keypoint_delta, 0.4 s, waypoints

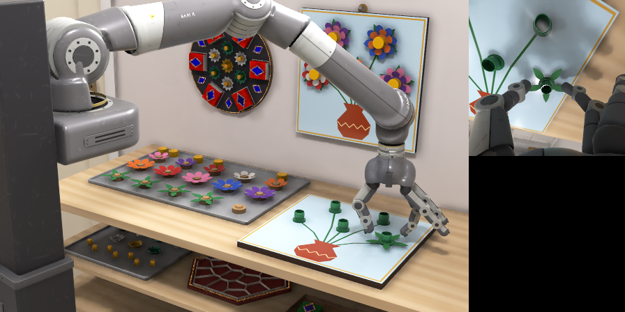R 361 671 1471, 3 100 -1, 97 -3 -25, 59, tips 0 -43 176, 30 124 157, 0 39 178, -30 125 157. Base. Camera 1527, 0 32 95, 100 -1 0

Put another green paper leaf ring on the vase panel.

R458461524505500499496500500t500502500i500501500m500500500r500501500 B500500500
